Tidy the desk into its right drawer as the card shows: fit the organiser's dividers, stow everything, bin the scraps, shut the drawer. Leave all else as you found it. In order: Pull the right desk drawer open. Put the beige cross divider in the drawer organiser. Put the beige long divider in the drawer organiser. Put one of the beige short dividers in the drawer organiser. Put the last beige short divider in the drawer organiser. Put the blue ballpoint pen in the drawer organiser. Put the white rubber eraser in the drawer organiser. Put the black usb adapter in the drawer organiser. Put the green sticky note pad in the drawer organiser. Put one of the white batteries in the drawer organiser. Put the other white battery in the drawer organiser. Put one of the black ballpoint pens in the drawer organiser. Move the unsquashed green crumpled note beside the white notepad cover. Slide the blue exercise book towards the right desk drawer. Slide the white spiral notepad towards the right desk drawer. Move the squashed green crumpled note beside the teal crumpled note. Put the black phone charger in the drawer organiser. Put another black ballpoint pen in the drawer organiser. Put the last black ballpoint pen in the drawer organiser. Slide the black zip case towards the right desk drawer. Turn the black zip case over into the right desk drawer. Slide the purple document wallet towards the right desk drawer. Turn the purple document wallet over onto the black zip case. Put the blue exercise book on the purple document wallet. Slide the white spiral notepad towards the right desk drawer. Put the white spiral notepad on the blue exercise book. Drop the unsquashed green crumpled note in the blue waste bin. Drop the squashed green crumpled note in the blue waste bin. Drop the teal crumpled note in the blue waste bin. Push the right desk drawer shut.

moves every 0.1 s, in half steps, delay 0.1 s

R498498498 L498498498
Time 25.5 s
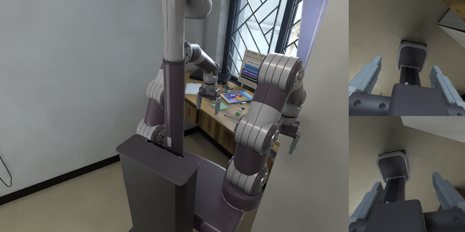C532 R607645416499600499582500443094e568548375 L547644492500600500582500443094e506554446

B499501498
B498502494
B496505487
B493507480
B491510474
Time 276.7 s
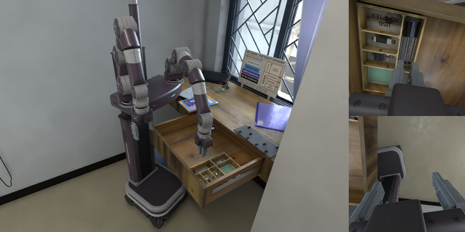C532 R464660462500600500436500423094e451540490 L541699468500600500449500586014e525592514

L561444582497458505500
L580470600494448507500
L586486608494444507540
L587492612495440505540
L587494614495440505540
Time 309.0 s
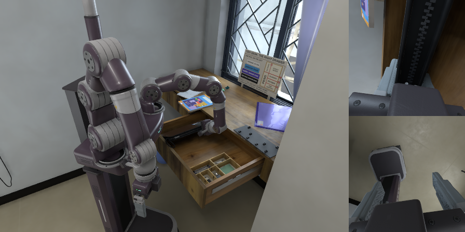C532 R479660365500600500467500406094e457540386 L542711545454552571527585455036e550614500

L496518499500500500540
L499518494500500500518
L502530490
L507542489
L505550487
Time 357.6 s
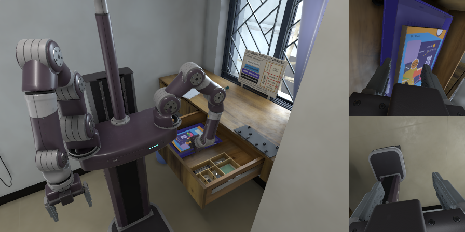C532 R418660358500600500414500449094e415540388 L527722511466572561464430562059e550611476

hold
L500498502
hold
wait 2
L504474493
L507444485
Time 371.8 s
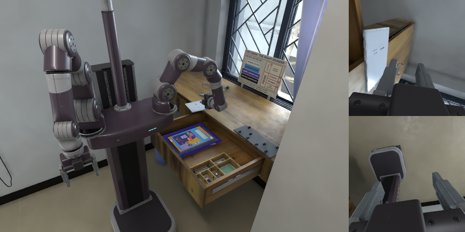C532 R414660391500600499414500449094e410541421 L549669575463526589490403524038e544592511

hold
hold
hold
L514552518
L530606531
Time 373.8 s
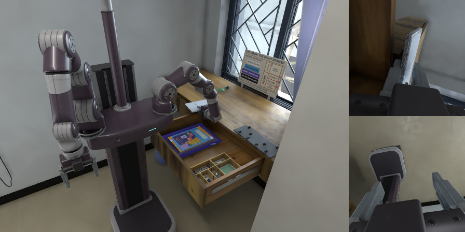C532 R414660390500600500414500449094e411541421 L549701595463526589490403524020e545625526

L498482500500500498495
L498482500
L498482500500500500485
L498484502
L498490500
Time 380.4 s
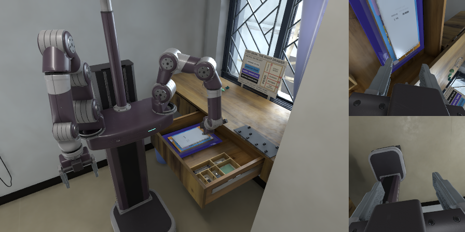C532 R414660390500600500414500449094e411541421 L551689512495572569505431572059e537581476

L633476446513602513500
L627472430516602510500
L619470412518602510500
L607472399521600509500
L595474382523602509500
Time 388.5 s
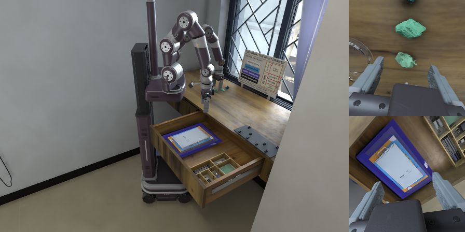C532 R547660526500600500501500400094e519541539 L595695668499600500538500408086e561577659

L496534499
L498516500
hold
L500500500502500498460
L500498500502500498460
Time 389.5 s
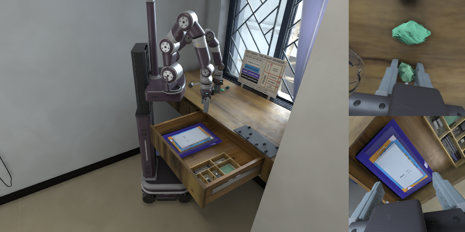C532 R547660526500600500501500400094e518541539 L595703668500600500539500408031e564584659

hold
hold
hold
L498498502
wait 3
L494456501
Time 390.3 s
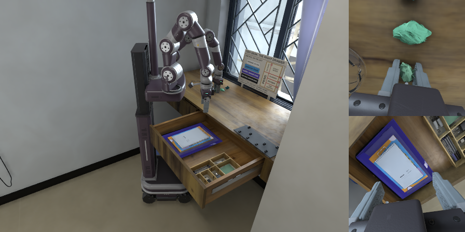C532 R547660526500600500501500400094e518541539 L594703668500600501539500408028e564584659

L483420504500496500500
L442426522498484502500
L399456538497474503500
L374476549497468503500
L369486552499466504500
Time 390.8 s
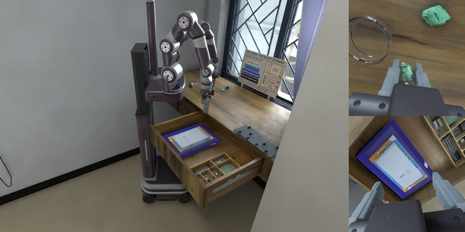C532 R547660526500600500501500400094e519541539 L580689674500600499550499414028e554570662

L367488554499464504500
L366488556499462504500
L370492558499458504500
L372494565499452506500
L375496570499448506500
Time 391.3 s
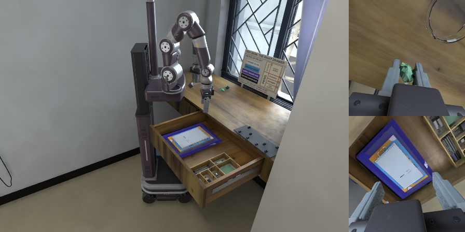C532 R547660526500600500501500400094e519541539 L546687689500600497577498436028e535563676

L377498572497446505500
L373500563497442505500
L368500548497442505500
L361498532497442503500
L359498515497442503500
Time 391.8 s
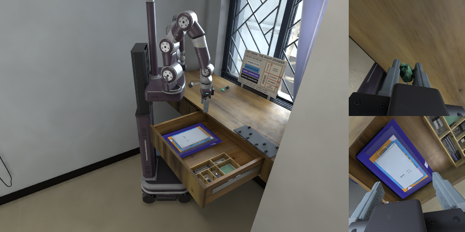C532 R547660527500600500501500400094e519541539 L513687705501600492598498482028e512562690

L361498487497440503500
L367500461495438503500
L377504435495440503500
L390520424495444503500
L423576435495458503500
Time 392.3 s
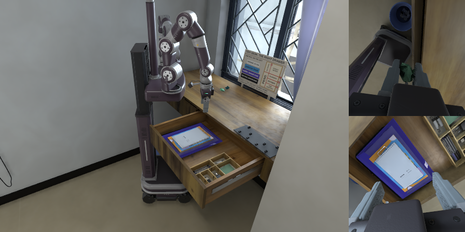C532 R546660526500600500501500400094e519541539 L479687698506599491594498535028e483562689

Re502500500 L452636458495474503500e424628536
L478678481497488503500
L495692495
L504690499
L505686497
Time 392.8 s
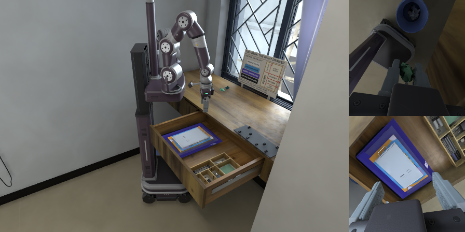C532 R546660527500600500501500400094e519540539 L469728690507599488587500550028e465596697

Re502500500 L501678496e530678449
L501672496
L501664496
L503650497
L500638500
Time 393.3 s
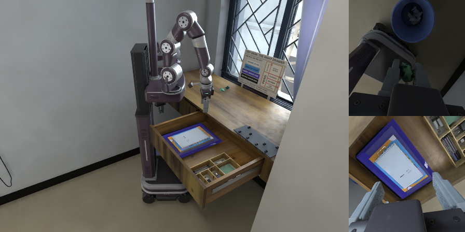C532 R546660526500600500501500400094e519540539 L469774690507599488587500550028e469644691

L500622500
L500600498
L502566498
L502530498
L500506500
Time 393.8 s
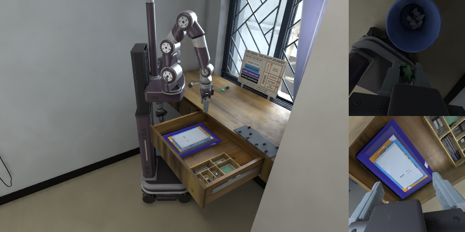C532 R546660526500600500501500400094e519540539 L470799690507599489587500550028e477676678

hold
L500498500500498500530
hold
L500500498500500500500
hold
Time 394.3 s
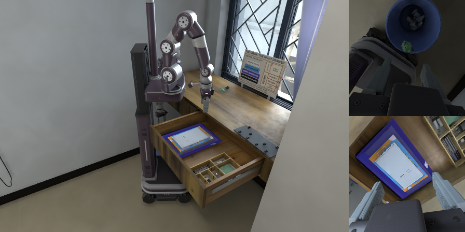C532 R546660526500600500501500400094e519540539 L470800690506599489586500551058e477676678

L500498500502500500536
L500476502
L500440500500500500500
L500414500e461400563
Re498502502 L500406498e466396558
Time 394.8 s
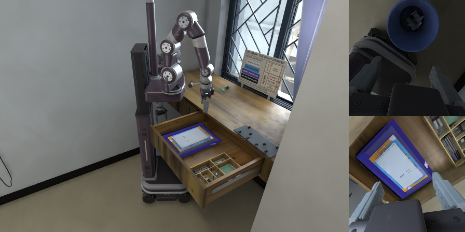C532 R546660526500600500501500400094e519540539 L469792690506599490586500550094e475669681

L502394498
L503370497
L500344498
L500328498
L502320498
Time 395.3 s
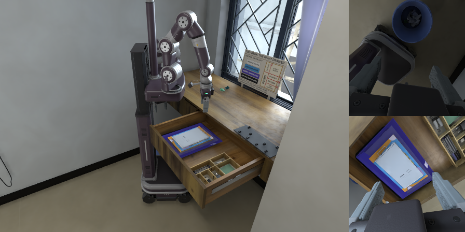C532 R546660527500600500501500400094e519541539 L469758690506599491586500550094e467635694

Re498500500 L503310497e496314507
L503308497
L502302498
L504308499497502497500
L530338519498516500500
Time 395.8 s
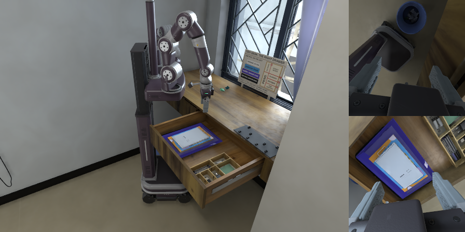C532 R546660527500600500501500400094e519541539 L469707690506599491586500550094e469586691

L563384547498534500500
L593436568498550500500
L608476574500556498500
L624494557502560498500
L633496530505562497500
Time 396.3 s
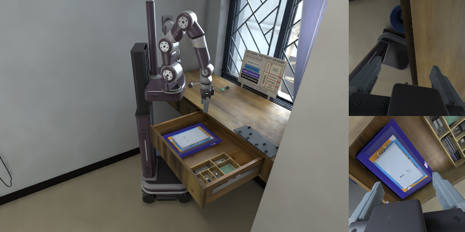C532 R546660526500600500501500400094e518541539 L490686704501600491599501516094e490563687

L639494503505562497500
L635494482505560497500
L636496461503560495500
L629496445503558495500
L624496434503558495500
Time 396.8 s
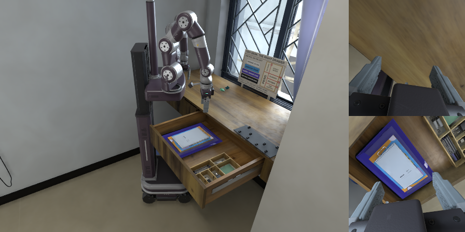C532 R547660526500600500501500400094e518541539 L525685701496600495592501461094e516562685

L621496429501556494500
L624496434501550494500
L630496442501544494500
L632498450499538496500
L637498457499534496500
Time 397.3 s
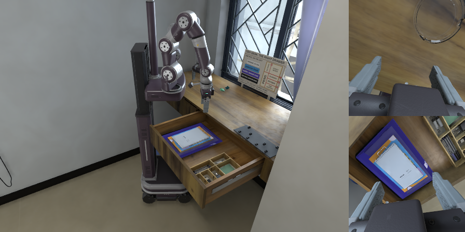C532 R547660526500600500501500400094e518541539 L558685685497600500566502425094e536563671

L638498462499532496500
L640496462499532496500
L638496464499532496500
L633498465499530496500
L590498473499520496500
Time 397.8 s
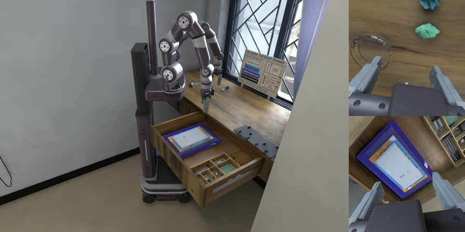C532 R547660526500600500501500400094e518541539 L594684675498600501541501409094e554571662

L540498487
hold
hold
L517526508500500498492
L533552516
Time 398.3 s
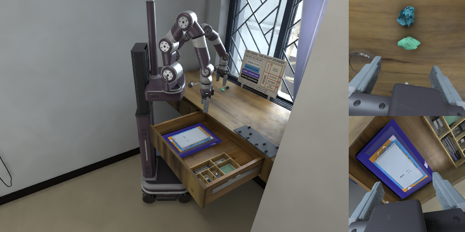C532 R546660526500600500501500400094e518541539 L603684673500600500536500407094e559575660

L526562512
L511552505
L500550500
L496544499
L496530499
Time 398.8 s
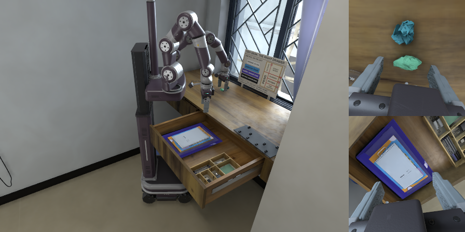C532 R547660526500600500501500400094e518541539 L608700675500600500536500407086e565588662

L498516500
hold
hold
hold
L498498500500500500460
L498498500500500500460
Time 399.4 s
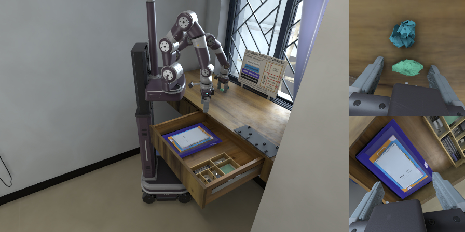C532 R547660526500600500501500400094e518541539 L608703675500600500536500407086e566591662

L500498500500500500460
L500498500500500500466
hold
hold
hold
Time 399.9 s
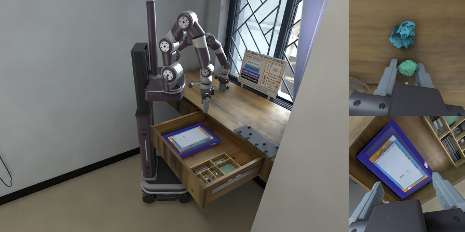C532 R547660526500600500501500400094e518541539 L608703675500600500536500407034e566591662

hold
hold
L494458501
L483422502500498500500
L442426511498488500500
L397456520498478502500
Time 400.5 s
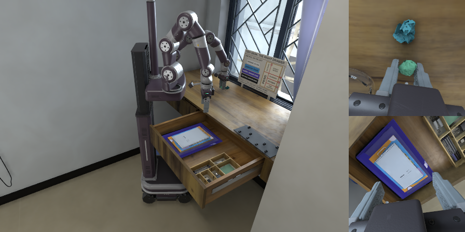C532 R547660526500600500501500400094e518541539 L607695675501600501536500407032e564584662

L371478526499474504500
L360486530499472504500
L362490528499472504500
L360492528499472504500
L362492530499470504500
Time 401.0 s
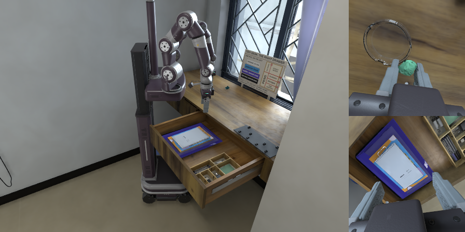C532 R547660526500600500501500400094e518541539 L576688682500600499556499417032e548569668

L361492534499466504500
L367492543499462506500
L373496555497456505500
L377498562497448505500
L377500564497444505500
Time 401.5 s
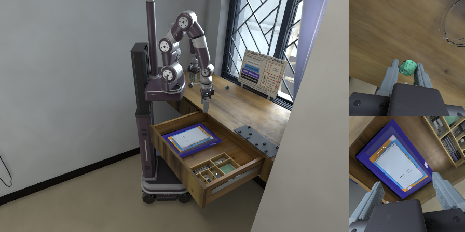C532 R547660526500600500501500400094e518541539 L541687693499600496580498440032e528563679

L372500557497442505500
L369500544497442503500
L365498527497442503500
L364498510497440505500
L366500484497438505500
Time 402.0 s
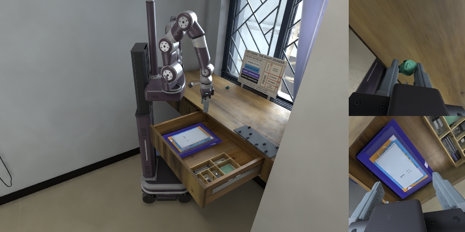C532 R547660527500600500501500400094e518541539 L508687707502600492599497487032e504564690

L372500457495438503500
L382506432495440503500
L397522423495446503500
L426580436495460503500
L457640462497476503500
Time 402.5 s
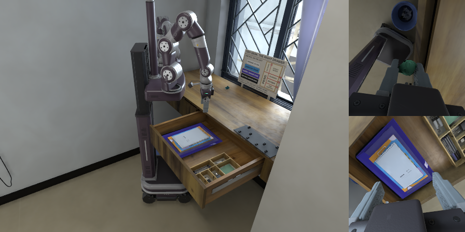C532 R546660526500600500501500400094e518541539 L475689695507599490592498540032e479565686

L483678484498488502500
Re502500500 L497690495502496502500e474686531
L502690498
L503688495
L501680496
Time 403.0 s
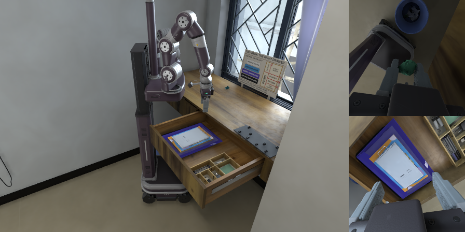C532 R546660527500600500501500400094e518541539 L470734691507599488587500550032e467608696

L498676498
L498662498
L500650498
L500636500
L502618498
